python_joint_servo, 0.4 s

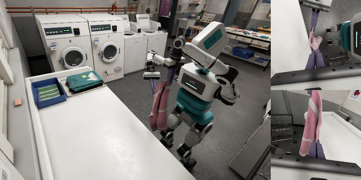R joints 117 77 -103 129 -59 42 -23, 413 -116 1110, 33 77 -55, 93 -38 3, 3. L joints 137 4 -95 58 -47 110 -30, 412 2 1263, 0 -3 -100, -100 3 0, 7. Torso joints 350. Base. Camera 1037 528 1731, -47 -68 -57, -84 53 6
right.servo_j([2.042, 1.343, -1.790, 2.257, -1.026, 0.736, -0.409])
right.gripper.move(0.003)
left.servo_j([2.385, 0.062, -1.664, 1.013, -0.819, 1.923, -0.532])
left.gripper.move(0.007)
torso.move(0.350)
base.move(0.000, 0.000, 0.000)

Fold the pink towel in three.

right.servo_j([2.168, 1.229, -1.725, 2.061, -0.910, 1.094, -0.475])
right.gripper.move(0.000)
left.servo_j([2.384, 0.118, -1.656, 1.069, -0.808, 1.893, -0.500])
